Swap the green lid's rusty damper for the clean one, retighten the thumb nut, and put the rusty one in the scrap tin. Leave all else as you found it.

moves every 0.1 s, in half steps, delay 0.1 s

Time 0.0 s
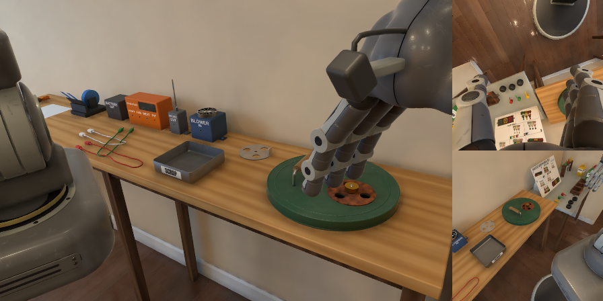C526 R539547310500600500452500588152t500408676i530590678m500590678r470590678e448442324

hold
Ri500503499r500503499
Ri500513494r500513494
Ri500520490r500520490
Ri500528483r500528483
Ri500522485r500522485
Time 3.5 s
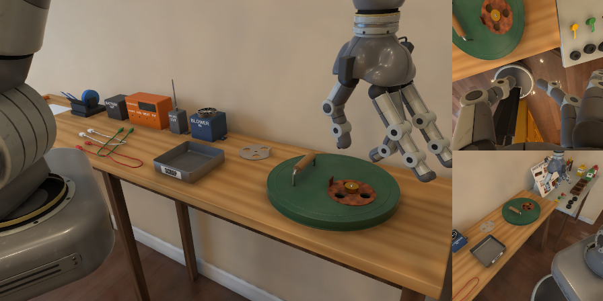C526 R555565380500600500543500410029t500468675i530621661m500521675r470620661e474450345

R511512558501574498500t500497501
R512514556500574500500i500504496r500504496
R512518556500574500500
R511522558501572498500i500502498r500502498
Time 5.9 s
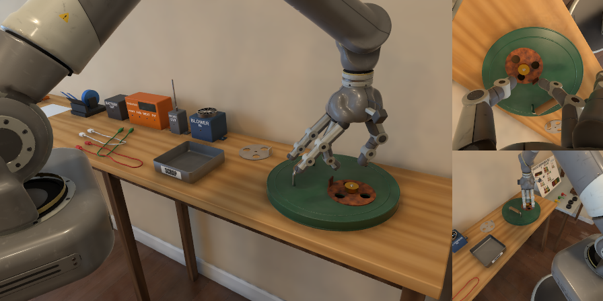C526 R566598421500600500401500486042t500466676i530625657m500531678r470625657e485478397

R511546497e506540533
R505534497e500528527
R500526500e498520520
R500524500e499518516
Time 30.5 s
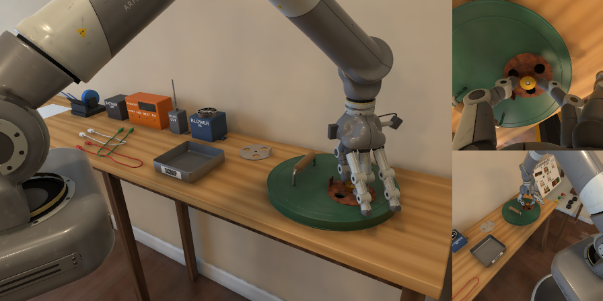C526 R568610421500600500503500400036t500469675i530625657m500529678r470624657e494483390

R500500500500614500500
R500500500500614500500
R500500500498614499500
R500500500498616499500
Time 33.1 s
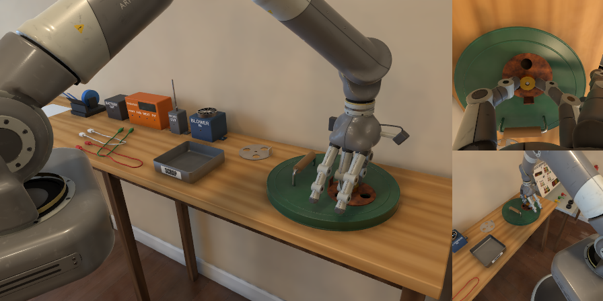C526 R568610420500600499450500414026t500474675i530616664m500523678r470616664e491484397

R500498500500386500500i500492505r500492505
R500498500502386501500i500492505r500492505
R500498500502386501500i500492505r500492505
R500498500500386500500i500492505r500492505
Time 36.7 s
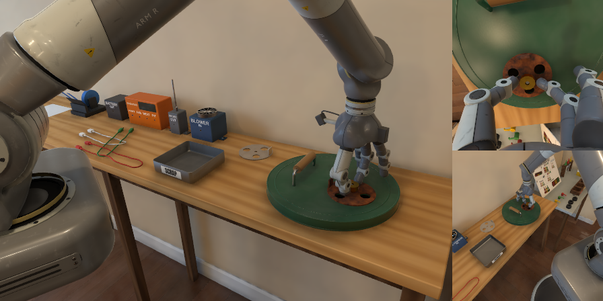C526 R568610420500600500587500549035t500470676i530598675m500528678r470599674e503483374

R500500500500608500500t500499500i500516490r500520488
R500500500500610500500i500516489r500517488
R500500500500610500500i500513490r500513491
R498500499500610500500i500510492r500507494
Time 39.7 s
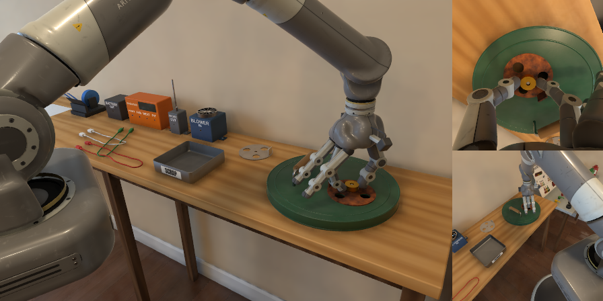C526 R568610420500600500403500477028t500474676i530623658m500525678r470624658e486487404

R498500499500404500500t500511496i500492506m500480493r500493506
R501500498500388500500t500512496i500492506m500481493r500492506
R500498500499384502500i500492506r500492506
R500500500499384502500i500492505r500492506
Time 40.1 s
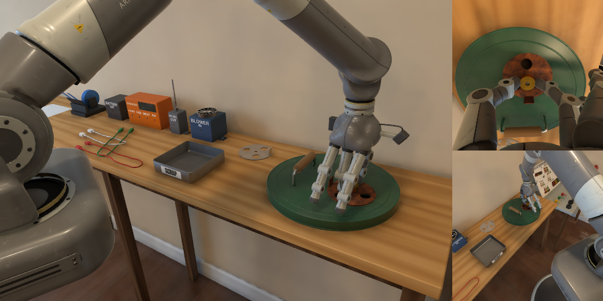C526 R568610420500600499449500414026t500474675i530614665m500523678r470614665e490484397

R500500500502384501500i500492505r500492505
R500498500502384501500i500492505r500492505
R500500500500386500500i500492505r500493504
R500500500500388500500i500492504r500493504
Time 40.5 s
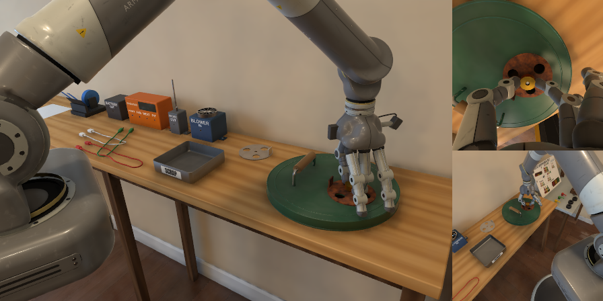C526 R568610420500600500535500406025t500474675i530604671m500523678r470605671e495482389

R500500500500390500500i500491504r500494503e523496459
R500500500500390500500
R501500498499390502500i500496502r500496502
R500500500499390502500r500496502
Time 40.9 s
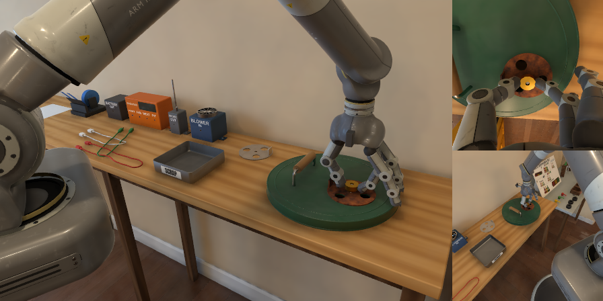C526 R568610420500600499594499466025t500474675i530596675m500523678r470599675e499482381

R500500500502392501500
R500500500502392501500
R500500500500390500500
R500500500500392500500
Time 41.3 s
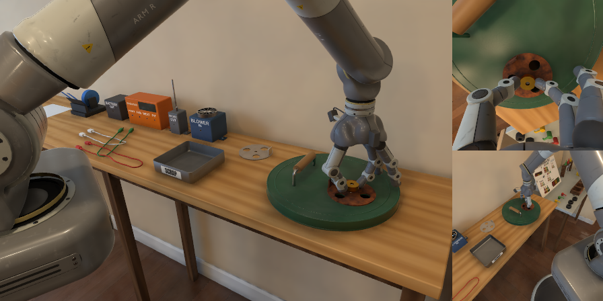C526 R568610420500600500588500548025t500474675i530595676m500523678r470596676e503483374

R500500500500394500500
R501500498500394500500
R500500500500396500500
R500500500500410500500
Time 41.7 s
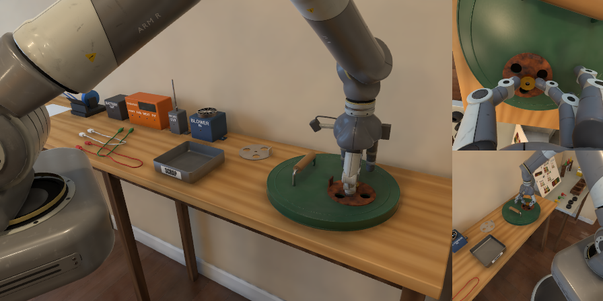C526 R568610420500600500525499597025t500474675i530595676m500523678r470596676e506484368

R500500500498450499500
R500500500498486499500
hold
hold
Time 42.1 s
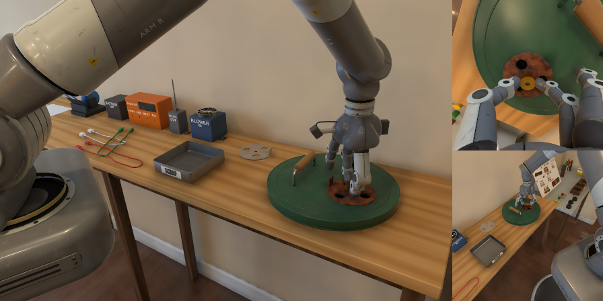C526 R568610420501600500503500600025t500474675i530595676m500523678r470596676e507485367

hold
R500496500
R500492500
R500490500
R500488500
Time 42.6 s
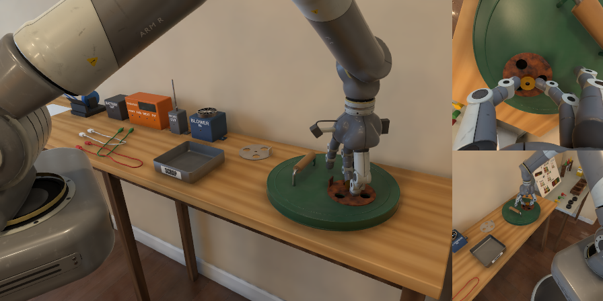C526 R568609420501600500503500600025t500474675i530595676m500523678r470596676e506484366

R500488500
R500488500
R500488500
R500488500
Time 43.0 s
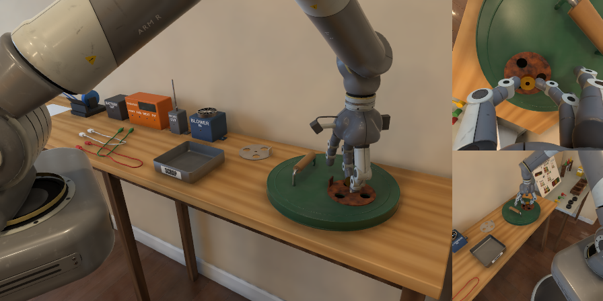C526 R568607420500600500503500600025t500475675i530595676m500523678r470596676e506483366

R500488500
R501488498
R501492498
hold
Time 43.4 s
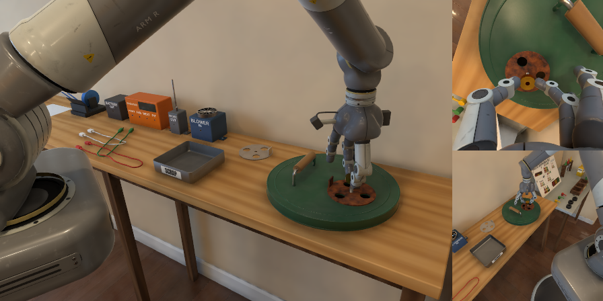C526 R568604420501600500503500600025t500475675i530595676m500523677r470596676e505482366

hold
hold
R494494498500514500500
R489492495500530500500e494490494
R486494491500546500500e490486497
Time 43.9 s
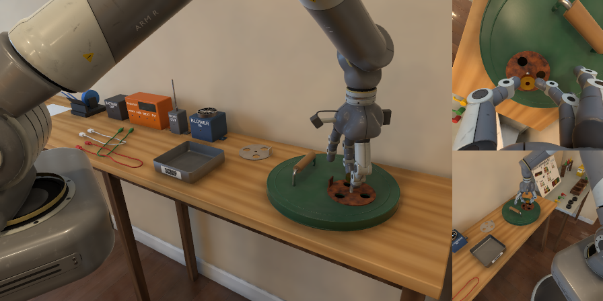C526 R568604420500600500508500600025t500475675i530595676m500523677r470596676e504481366

R483498488500560500500
R480498490502566501500
R477498487500568500500
R479498487500570500500
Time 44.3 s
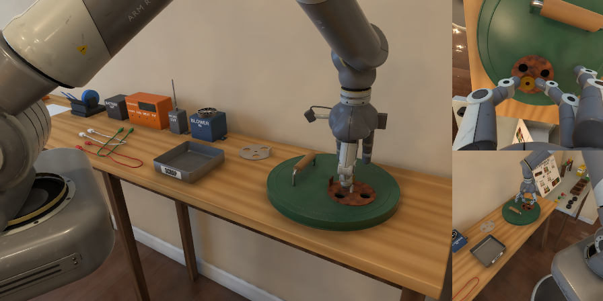C526 R564603418500600500548500588025t500475675i530595676m500523677r470596676e501477366

R478500489499570502500
R478500489499570502500
R479500487500568500500
R477498487500568500500
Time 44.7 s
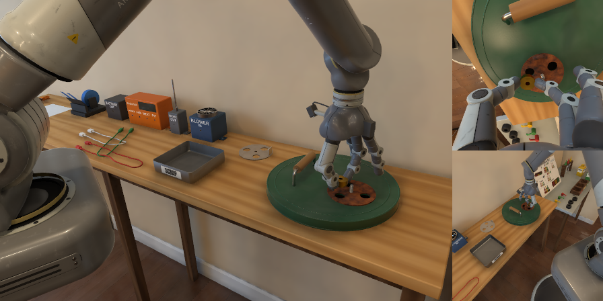C526 R558603415500600500590500544025t500475675i530595676m500523677r470596676e496472370

R477498487500570500500
R478498489500570500500
R479500487500570500500
R479500487500570500500
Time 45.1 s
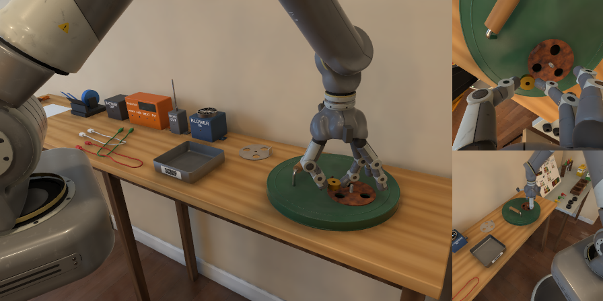C526 R554603413500600500600500498025t500475675i530595676m500523677r470596676e492469372

R479502487500566500500
R482510490500558500500
R486522491500546500500
R493534496500524500500
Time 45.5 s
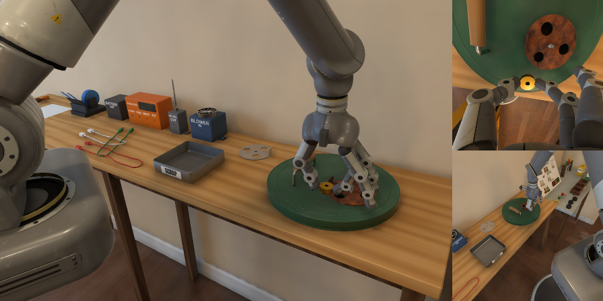C526 R550604410500600500587500450025t500475675i530595676m500523677r470596676e487466376

R498538499498506499500
R500530500
R500518500
hold
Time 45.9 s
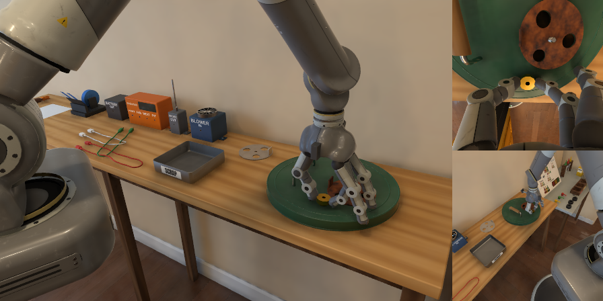C526 R549612410500600499580500441025t500475675i530595676m500523677r470596676e489470379

R498504499
R500504500
hold
R500500500
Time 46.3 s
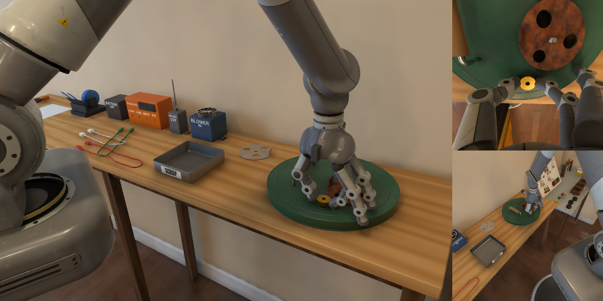C526 R549612410500600500581500441025t500475675i530595676m500523677r470596676e490470379

hold
Rt500512496m500482494r500499500
hold
Rt500510496m500485495r500499500
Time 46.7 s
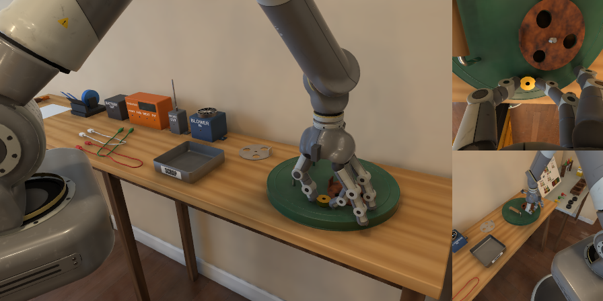C526 R549612410500600499581499441025t500475675i530595676m500523678r470595676e490470379

R500502500t500504499m500494499
Rt500499500m500501500r500501500
Rt500498500m500502500
R500500500502502501500t500497500m500503500
R498486499t500496500m500503500
R500464500500500500500t500493500i500512494m500506500r500512494
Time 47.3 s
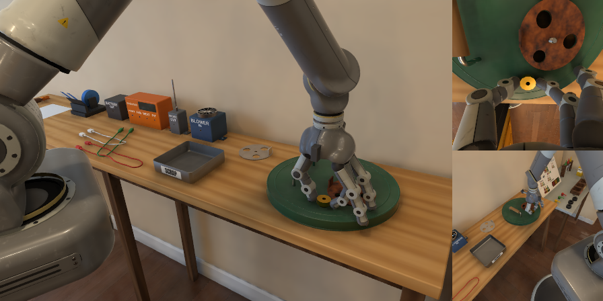C526 R549612410500600500580500440031t500472675i530595676m500526678r470596676e489469378

R509452519497500495500t500495500i500520489r500517490
R518454543492500491500i500517490m500503500r500520487
R523468560489500488500i500515490r500517488
R527482563490500486500i500512491r500512490
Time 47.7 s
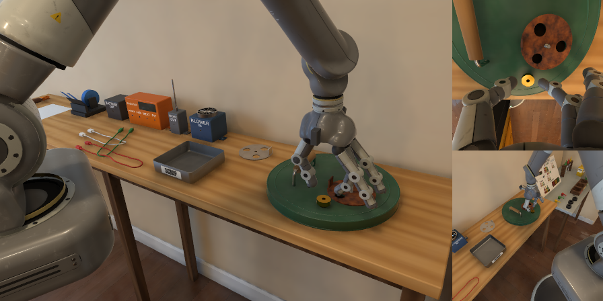C526 R551602416505600497580494440041t500467675i530613666m500531678r470614666e484467384

R522490551493500489500i500510493r500507494
R516494536494500492500i500506495r500504496
R511496520
hold
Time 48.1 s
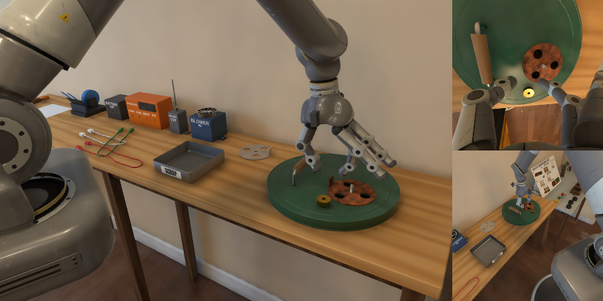C526 R556600426512599491579486441041t500467675i530624658m500531678r470623658e482470391

Ri500502498
Ri500503497
R500502500t500501500i500502498m500498500
R503514505t500510500m500489500
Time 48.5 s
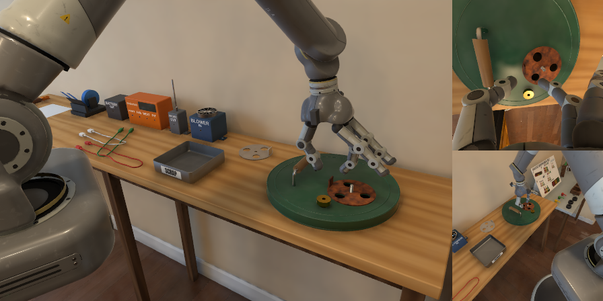C526 R556600426512599491579485441041t500467675i530622659m500531678r470624657e482471391

R508528509t500511500m500488500
R507532511t500511500i500503497m500490500
R505530506t500503500i500502498m500495499r500499501
R501524503i500503497m500499500r500501500
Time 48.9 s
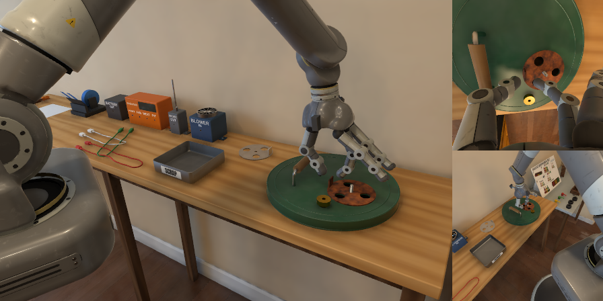C526 R557606428511599491579485441019t500477675i530621660m500520678r470624657e485475394

R502518501t500501500m500497499r500500501
R502514501t500506498i500501499m500490497r500495504
R500512500t500500501i500504496m500499500r500499501
R498508499t500504499i500503498m500494498r500499500
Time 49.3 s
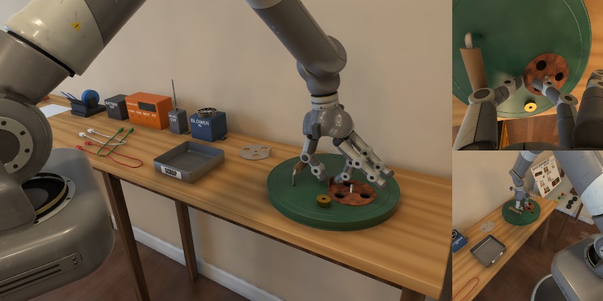C526 R558610428512599491579485441011t500479675i530620661m500514676r470621661e486477395

Rt500500501i500505496m500505502r500505496
Ri500505496r500505496
Rr500503497
Rt500501501m500499501r500503497
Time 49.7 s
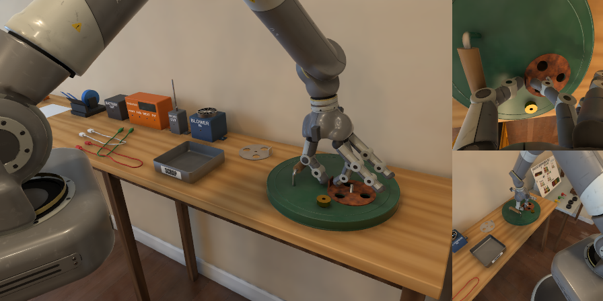C526 R558611428512599491579485441014t500480676i530624658m500517678r470623659e486477395

Rt500504500m500496500
Rt500505500m500495500
Rt500505500m500495500
Rt500505500m500495500
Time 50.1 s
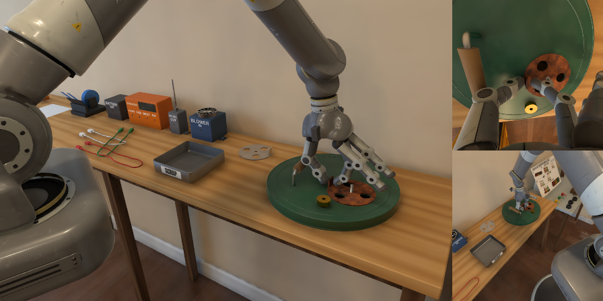C526 R558611428512599491579485441007t500483676i530625657m500514678r470624657e486477395

Rt500505500m500495500
Rt500501500m500498500
R501494498t500509496i500497502m500487494r500498502
R503486499t500519490i500494505m500471483r500493506
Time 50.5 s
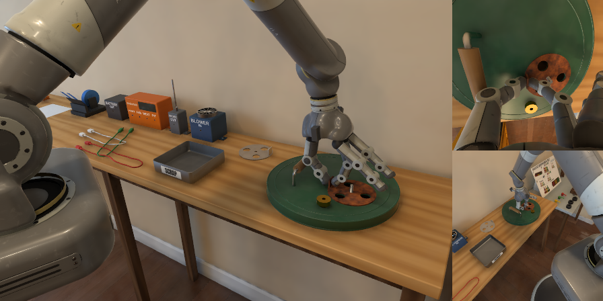C526 R557610428512599491579485441001t500486676i530625657m500510679r470624657e486477394

R502480501t500529483i500493506m500458471
R500478500i500492506r500492506
R500472500i500492506r500492506
R500466500498498499500t500527485i500492506r500492506
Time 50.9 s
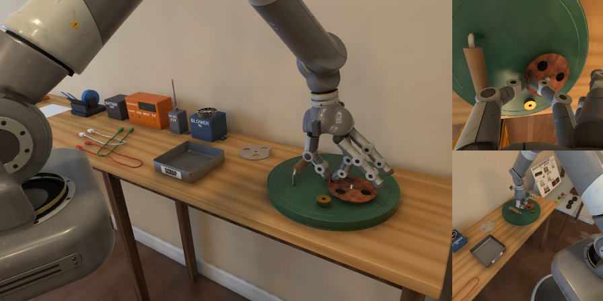C526 R558606428512599491579485441000t500488674i530616664m500508677r470616664e485474393

R500462500i500492505r500492505
R500462500i500492505r500492505
R500474500i500492505r500492505
Ri500492505r500492505
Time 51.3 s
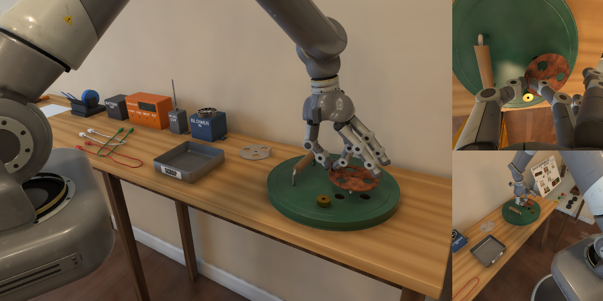C526 R558598428512599491580485441000t500488674i530607670m500509677r470606670e482471392

Ri500492504r500493504
hold
R501498498
R496480501500498500500i500496502r500498501
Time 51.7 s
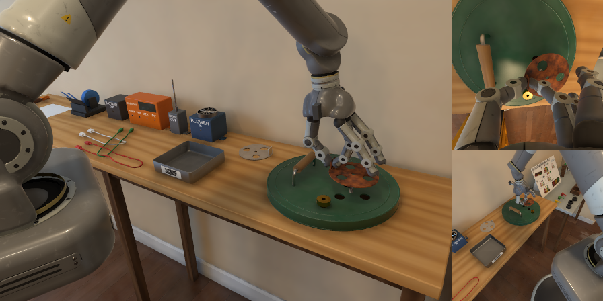C526 R558598428512599491580485441000t500488674i530598675m500509677r470599675e482471392

R491458503500492500500
R466464515500476500500
R440484525500456500500
R427498532499444497500
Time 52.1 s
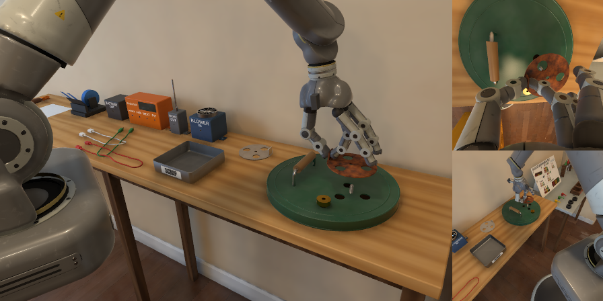C526 R553592430513599493587485453000t500488674i530595677m500509677r470598675e477465389

R425500533499442497500
R423500533500442500500
R423500531500442500500
R425498531500442500500
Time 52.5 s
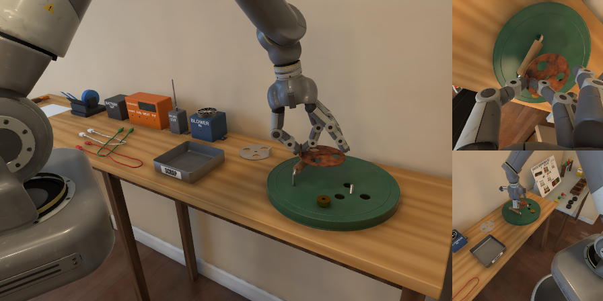C526 R538592437516599498598484490000t500488674i530594677m500509677r470598676e471460387

R425498533500442500500
R425500533500442500500
R427500534500442500500e491486481
R427500532502442501500
